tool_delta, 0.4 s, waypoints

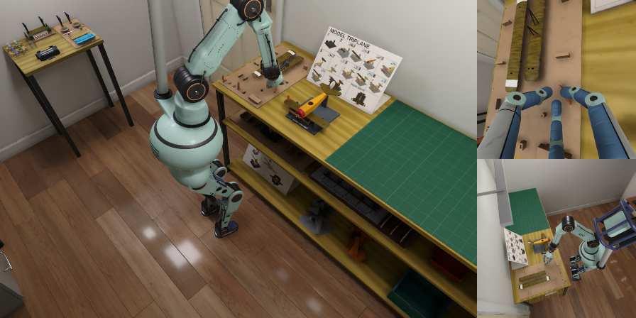R 142 1152 1472, 14 78 61, 20 58 -79, 16, tips 0 -16 146, 13 8 147, -14 8 146. Base. Camera 2016, -3 77 64, 100 4 0

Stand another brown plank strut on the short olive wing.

R494519520523504543499t500500500i500499500m500500500
